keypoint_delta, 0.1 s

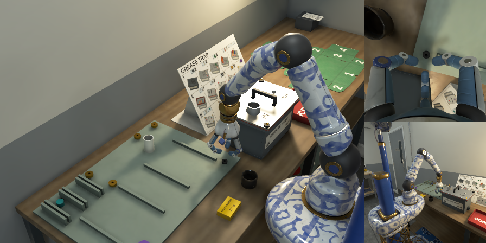R 152 988 1173, 0 100 -1, -68 0 73, 31, tips 0 -24 132, 20 12 132, -21 12 132. Base. Camera 1057, 0 59 81, 100 1 0

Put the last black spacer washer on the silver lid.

R500530504495501504501500497i500500500m500500499 B500500500
